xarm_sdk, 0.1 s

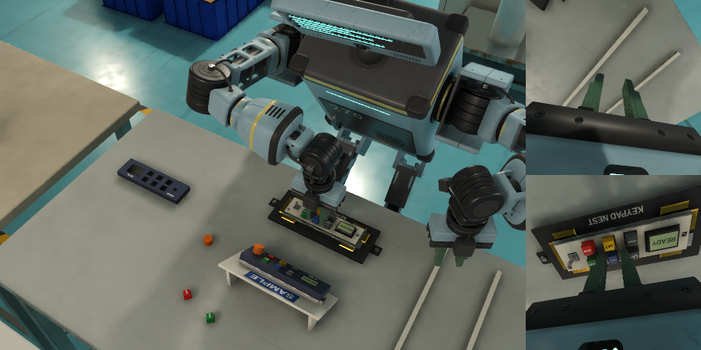R 436 37 41, 0 0 -100, -1 100 0, 22. L 453 339 128, -1 0 -100, -49 87 0, 30. Base. Camera 1125 365 1042, -55 -38 -75, -54 84 -3
right.set_servo_cartesian([435.8, 37.0, 41.3, 179.9, -0.2, -179.3])
right.set_gripper_position(171)
left.set_servo_cartesian([452.7, 338.8, 128.5, 179.7, -0.3, -150.6])
left.set_gripper_position(232)
base.move(0.0, 0.0, 0.0)

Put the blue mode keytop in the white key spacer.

right.set_servo_cartesian([435.7, 37.0, 41.3, 179.9, -0.2, -179.4])
right.set_gripper_position(220)
